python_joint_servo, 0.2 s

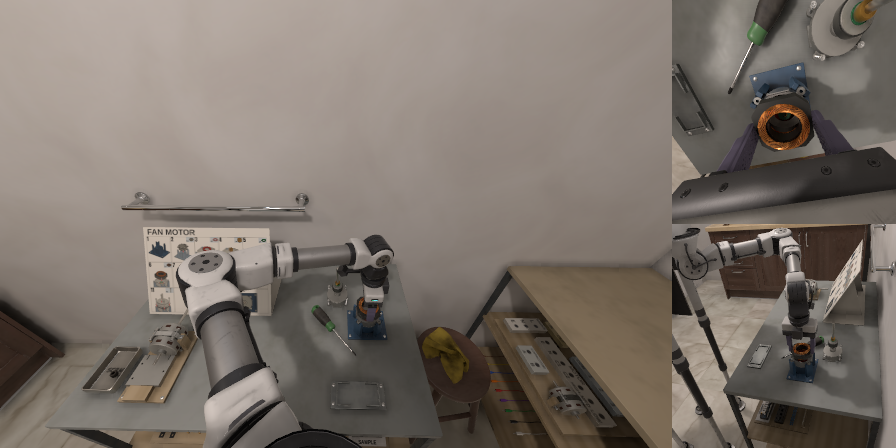R joints -28 91 98 115 92 82 18, 629 -212 106, 0 0 -100, 97 -25 0, 69. Torso joints 659. Base. Camera 255 -20 707, 79 -19 -58, -23 -97 0
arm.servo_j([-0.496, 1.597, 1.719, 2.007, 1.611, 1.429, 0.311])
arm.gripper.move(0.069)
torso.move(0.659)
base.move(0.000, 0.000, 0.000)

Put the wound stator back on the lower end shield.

arm.servo_j([-0.492, 1.587, 1.734, 2.004, 1.626, 1.419, 0.309])
arm.gripper.move(0.059)
